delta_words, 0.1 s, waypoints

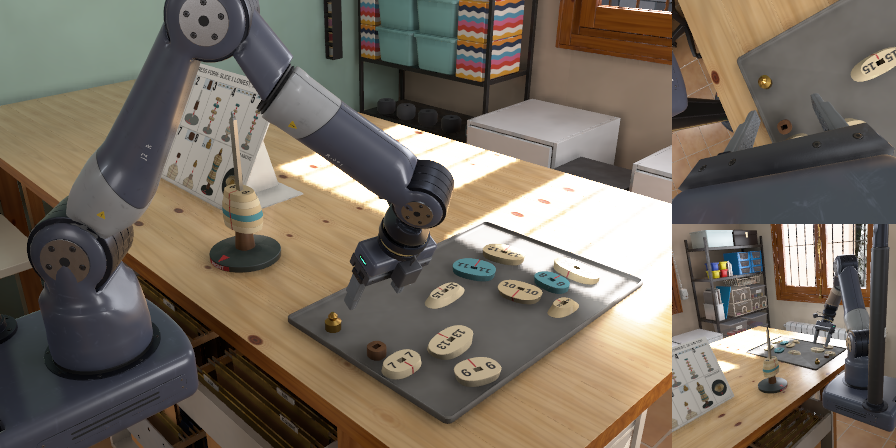R 43 552 923, -26 88 40, 85 1 53, 76. Base. Camera 647, -1 43 90, 100 3 0

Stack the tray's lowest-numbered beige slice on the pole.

R right 36 down 30 near 67 tipaway 10 ccw 11 tipleft 7 B500500500
